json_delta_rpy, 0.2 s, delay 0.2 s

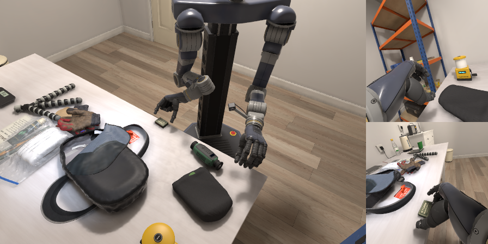R 266 -355 808, 52 -52 -68, -71 -70 0, 56, tips 15 -2 125, 15 95 126, 6 43 74, -10 40 66, -22 39 59. L 633 -130 903, 58 -53 -62, -72 3 -69, 45, tips 15 -17 124, 21 -77 126, 4 -77 125, -13 -77 122, -28 -80 109. Camera 1083 -408 1547, -71 13 -69, 16 99 1

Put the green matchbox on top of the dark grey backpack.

{"right": {"position": {"x": -0.5, "y": -0.2, "z": 0.2}, "rotation": {"roll": 0.0, "pitch": 0.0, "yaw": -0.5}, "grip": 0.59}}
